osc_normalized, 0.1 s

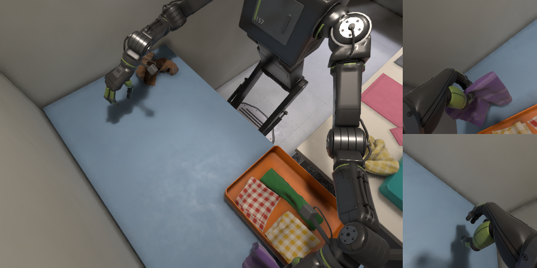R 617 -218 127, 15 0 -99, 99 1 15, 40, tips 15 19 124, 24 74 125, 6 74 126, -10 41 66, -22 39 59. L 604 545 181, 6 0 -100, -100 1 -6, 0, tips 16 -44 122, 23 -58 124, 6 -59 125, -10 -43 56, -22 -42 51. Base. Camera 749 347 830, -34 -32 -88, -76 65 5

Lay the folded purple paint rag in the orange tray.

[0.000, 0.000, 0.000, 0.000, 0.000, 0.000, 0.17, 0.000, 0.000, 0.000, 0.000, 0.000, 0.000, 0.000, 0.000, 0.000, 0.000, 0.000, 0.000, 0.000, 0.000, 0.000, 0.000, -0.004, -0.027, 0.000, -0.006, 0.000, 1.00, 0.000, 0.000, 0.000, 0.000, 0.000, 0.000, 0.000, 0.000, 0.000, 0.000, 0.000, 0.000, 0.000, 0.000, 0.000, 0.000, 0.000, 0.000]
